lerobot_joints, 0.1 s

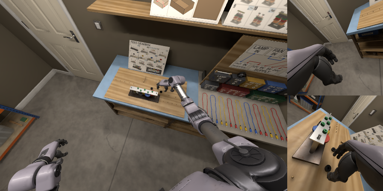R joints 22 26 67 50 -63 -46, 559 -426 76, 0 1 -100, 87 50 1, 56, tips 15 11 124, 24 82 126, 5 82 125, -11 40 66, -27 37 59. L joints -9 36 122 26 -72 19, 440 389 206, 0 0 -100, -100 0 0, 44, tips 15 -18 124, 23 -76 126, 5 -76 125, -13 -76 122, -34 -77 109. Torso joints 797. Base. Head -29 62. Camera 216 -32 871, 41 -23 -88, -49 -87 0
{"right_j1.pos": 21.7, "right_j2.pos": 25.8, "right_j3.pos": 66.8, "right_j4.pos": 50.1, "right_j5.pos": -63.1, "right_j6.pos": -46.1, "right_grip.pos": 58, "right_thumb_x.pos": 14.5, "right_thumb_y.pos": 11.3, "right_thumb_z.pos": 124.2, "right_index_x.pos": 23.7, "right_index_y.pos": 82.1, "right_index_z.pos": 125.6, "right_middle_x.pos": 5.0, "right_middle_y.pos": 82.2, "right_middle_z.pos": 125.3, "right_ring_x.pos": -11.3, "right_ring_y.pos": 39.9, "right_ring_z.pos": 65.9, "right_little_x.pos": -27.0, "right_little_y.pos": 37.3, "right_little_z.pos": 59.2, "left_j1.pos": -8.6, "left_j2.pos": 36.3, "left_j3.pos": 122.1, "left_j4.pos": 25.6, "left_j5.pos": -72.2, "left_j6.pos": 19.2, "left_grip.pos": 46, "left_thumb_x.pos": 14.8, "left_thumb_y.pos": -17.5, "left_thumb_z.pos": 124.3, "left_index_x.pos": 23.1, "left_index_y.pos": -76.4, "left_index_z.pos": 125.6, "left_middle_x.pos": 5.0, "left_middle_y.pos": -76.0, "left_middle_z.pos": 125.2, "left_ring_x.pos": -13.4, "left_ring_y.pos": -76.2, "left_ring_z.pos": 121.7, "left_little_x.pos": -34.3, "left_little_y.pos": -76.9, "left_little_z.pos": 109.5, "t1.pos": 796.9, "forward.pos": 0.0, "left.pos": 0.0, "turn_left.pos": 0.0, "pan.pos": -29.3, "tilt.pos": 61.9}

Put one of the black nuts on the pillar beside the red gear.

{"right_j1.pos": 22.1, "right_j2.pos": 25.6, "right_j3.pos": 65.3, "right_j4.pos": 50.1, "right_j5.pos": -62.2, "right_j6.pos": -47.1, "right_grip.pos": 56, "right_thumb_x.pos": 15.4, "right_thumb_y.pos": 12.2, "right_thumb_z.pos": 124.0, "right_index_x.pos": 23.7, "right_index_y.pos": 81.8, "right_index_z.pos": 125.9, "right_middle_x.pos": 5.0, "right_middle_y.pos": 81.2, "right_middle_z.pos": 125.3, "right_ring_x.pos": -11.5, "right_ring_y.pos": 39.9, "right_ring_z.pos": 65.8, "right_little_x.pos": -27.5, "right_little_y.pos": 38.1, "right_little_z.pos": 58.8, "left_j1.pos": -8.6, "left_j2.pos": 36.3, "left_j3.pos": 122.1, "left_j4.pos": 25.7, "left_j5.pos": -72.2, "left_j6.pos": 19.2, "left_grip.pos": 46, "left_thumb_x.pos": 14.4, "left_thumb_y.pos": -16.9, "left_thumb_z.pos": 124.1, "left_index_x.pos": 23.5, "left_index_y.pos": -76.4, "left_index_z.pos": 125.7, "left_middle_x.pos": 5.0, "left_middle_y.pos": -76.0, "left_middle_z.pos": 125.2, "left_ring_x.pos": -13.6, "left_ring_y.pos": -76.0, "left_ring_z.pos": 121.7, "left_little_x.pos": -34.7, "left_little_y.pos": -76.6, "left_little_z.pos": 109.5, "t1.pos": 796.9, "forward.pos": 0.0, "left.pos": 0.0, "turn_left.pos": 0.0, "pan.pos": -29.2, "tilt.pos": 61.8}
